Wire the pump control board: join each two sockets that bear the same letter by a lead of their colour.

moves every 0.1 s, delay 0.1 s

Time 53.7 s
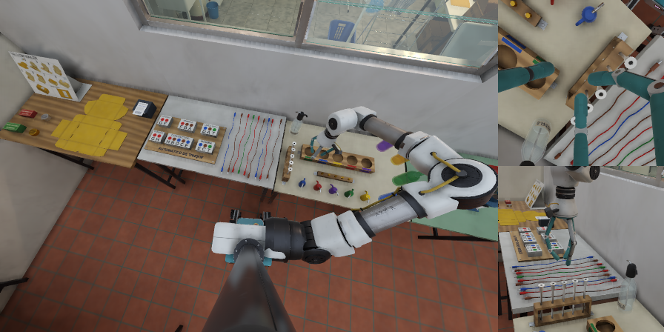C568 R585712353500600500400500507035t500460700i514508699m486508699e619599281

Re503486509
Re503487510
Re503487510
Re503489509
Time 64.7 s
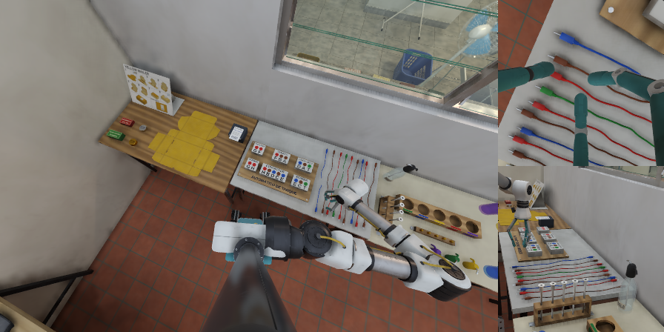C568 R620769300499600497538504593035t500460700i514508699m486508699e640652224

R499498499
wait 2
R496507498500499500500
R493517496
R490529494500497500500
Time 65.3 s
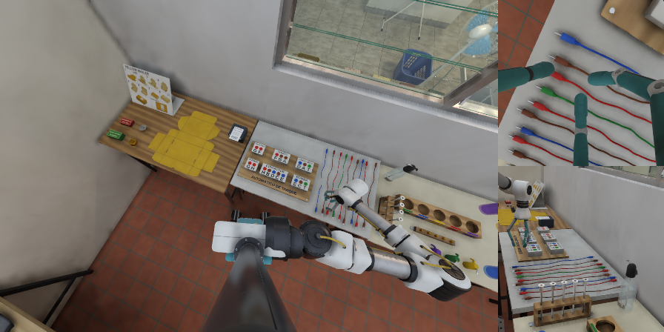C568 R619769300499600496537504593035t500460700i514508699m486508699e640652224

R487537493500495500500
R486542491500494500500
R486542491500494500500
R487538492
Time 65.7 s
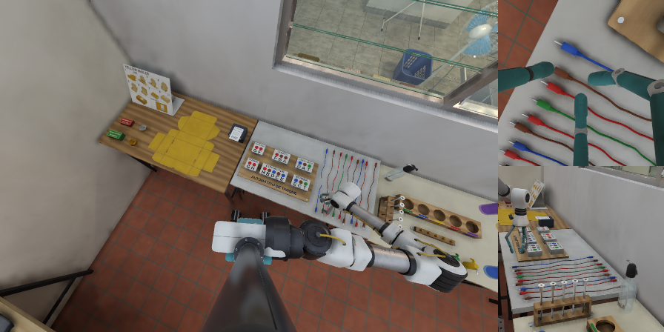C568 R616781298499600496533504594035t500460700i514508699m486508699e641653230

R489531493
R492520495
R495509497
hold
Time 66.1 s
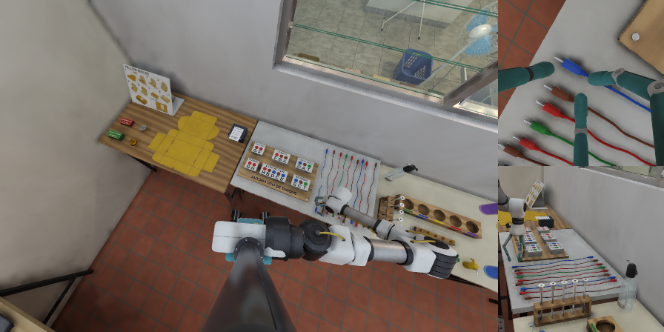C568 R613792295499600496530504595035t500460700i514508699m486508699e642656238

hold
hold
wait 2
R499504500
R498510500
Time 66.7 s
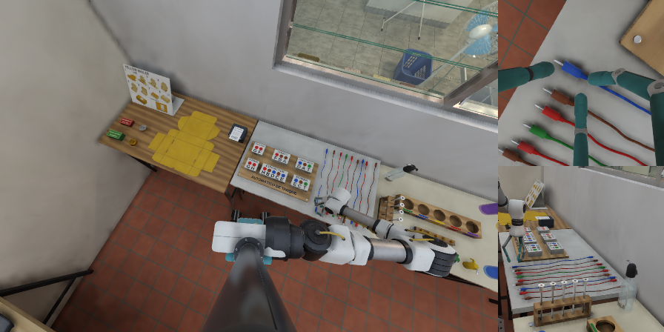C568 R612793295499600496530504595035t500460700i514508699m486508699e642656239

R498515500
R498516500
R498514500
R499511499
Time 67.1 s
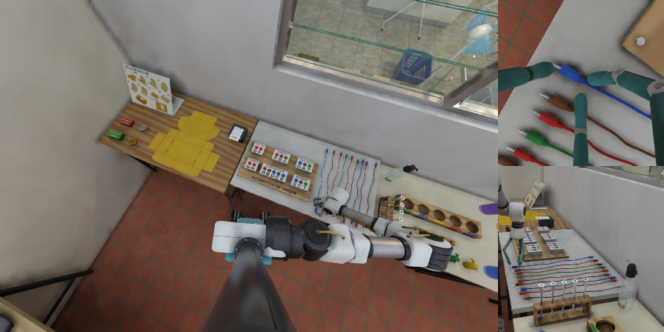C568 R612798295499600496530504595035t500460700i514508699m486508699e643658242

hold
R499502499
hold
hold
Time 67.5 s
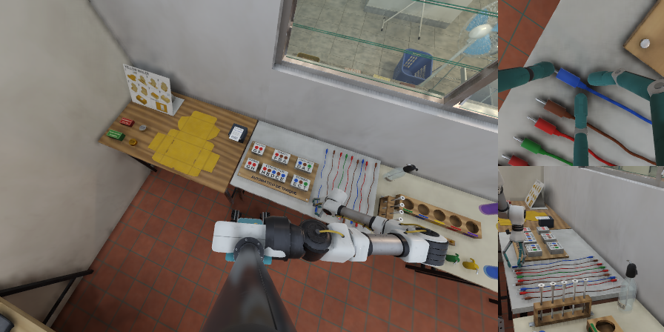C568 R612801295499600496530504595035t500460700i514508699m486508699e643659245

hold
R499500499
hold
R499500499
hold
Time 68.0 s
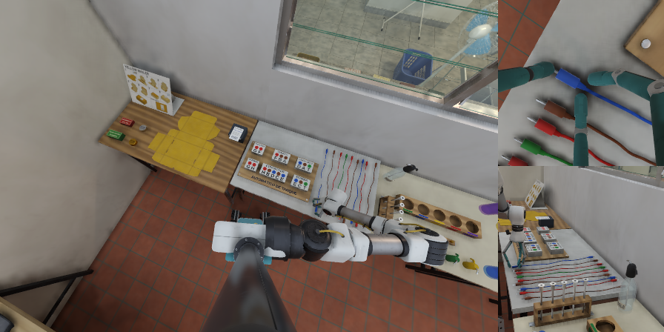C568 R612801295499600496530504595035t500460700i514508699m486508699e643659245

hold
hold
hold
hold
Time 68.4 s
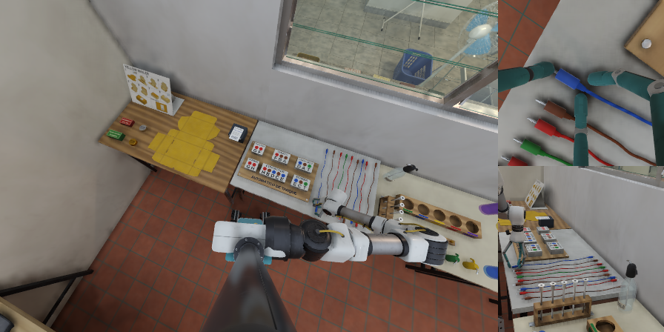C568 R612801295499600496530504595035t500460700i514508699m486508699e643659245

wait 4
R499499500
R499500500t500501499
hold
Rt500501500
Rt500500501
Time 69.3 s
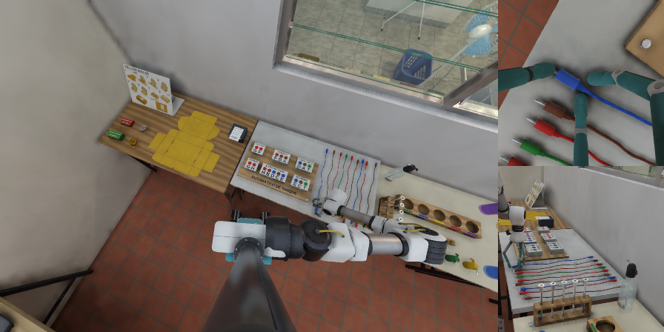C568 R612802295499600496530504595034t500460699i514508699m486508699e643659246

hold
Rt500499501
hold
Ri497498501m503498501
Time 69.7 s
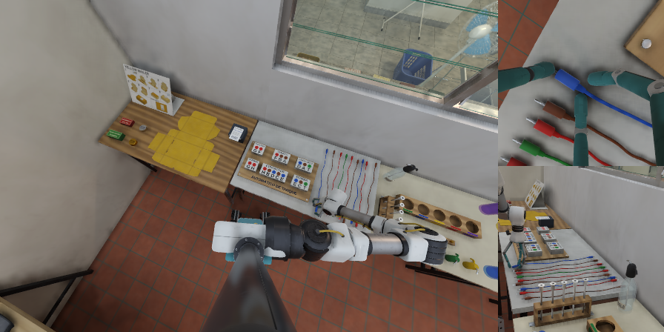C568 R612802295499600496530504595035t500460700i514508699m486508699e643659246

hold
Rt500501499i497498501m503498501
Rt500500498i495497499m505497499
Rt500499499i495497499m505497499
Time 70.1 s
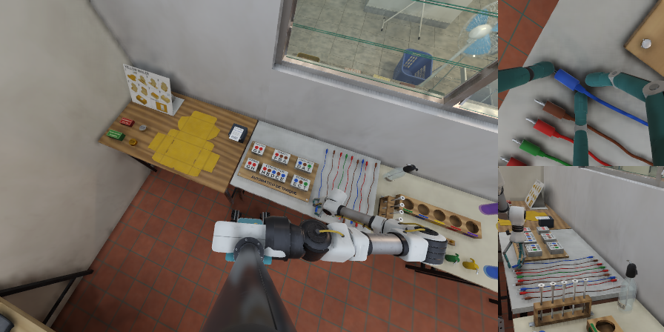C568 R612802295499600496530504595030t500460700i511506701m489506701e643659246

hold
Ri497499499m503499499
Rt500501501i495499499m505499499
Ri494499499m506498499
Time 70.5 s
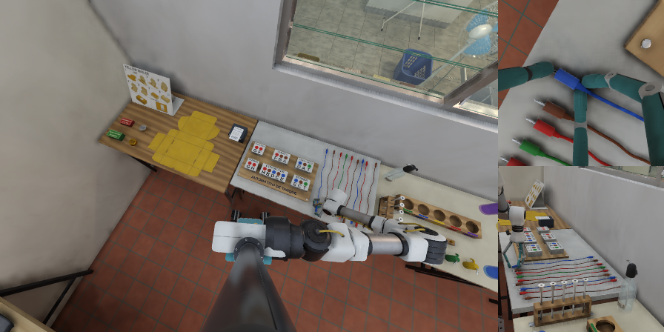C568 R612802295499600496530504595026t500459699i507504700m492504700e643659246

Ri494499499m506499499
Ri498500499m503500499
Ri501500500m499500500
hold
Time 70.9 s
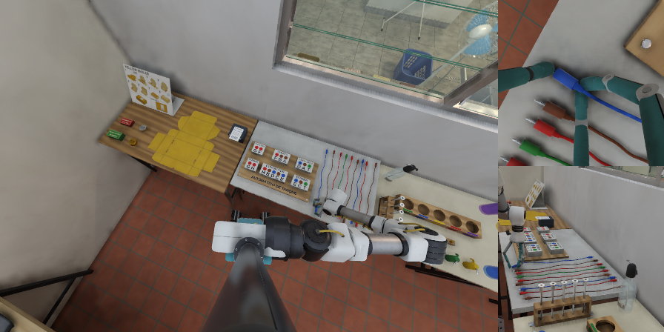C568 R612802295499600496530504595021t500460700i504503699m496503700e643659246

Ri501500500m499500500
R499499499499500500500
R500498501493500502500
R501498503486500504500
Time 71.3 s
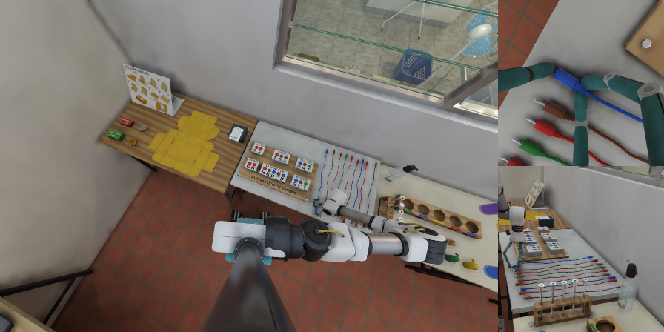C568 R612802295499600496530504595023t500460700i506503700m494503700e643659246

R500497505480500506500
R500497506477500507500
R499497505476500508500
R499497505476500508500
